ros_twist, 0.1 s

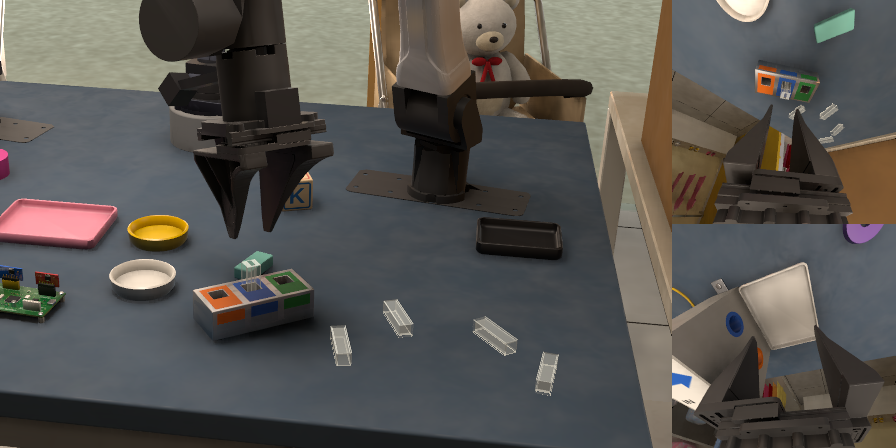R 395 -295 120, 2 -3 -100, -5 100 -3, 75. L 396 206 91, 20 20 -96, -72 69 0, 29. Camera 1201 522 485, -87 -26 -42, -30 95 3

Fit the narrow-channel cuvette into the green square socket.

right_twist: {linear: {x: 0.000, y: 0.000, z: 0.000}, angular: {x: 0.00, y: 0.00, z: 0.00}}
right_gripper: {position: 0.075}
left_twist: {linear: {x: 0.001, y: -0.001, z: -0.009}, angular: {x: 0.00, y: 0.00, z: 0.00}}
left_gripper: {position: 0.029}
